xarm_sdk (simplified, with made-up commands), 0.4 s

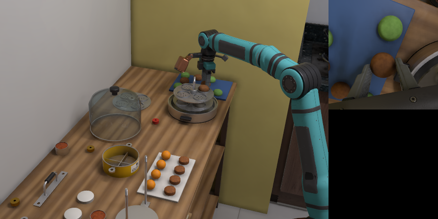R 524 -658 69, 0 0 -100, -29 96 0, 44. Camera 660 1252 1019, 3 -86 -50, -100 -5 3
arm.set_servo_cartesian([524.4, -657.6, 68.7, -180.0, -0.1, -163.2])
arm.set_gripper_position(342)

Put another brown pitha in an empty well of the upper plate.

arm.set_servo_cartesian([572.0, -596.7, 136.4, -180.0, -0.1, -136.8])
arm.set_gripper_position(331)
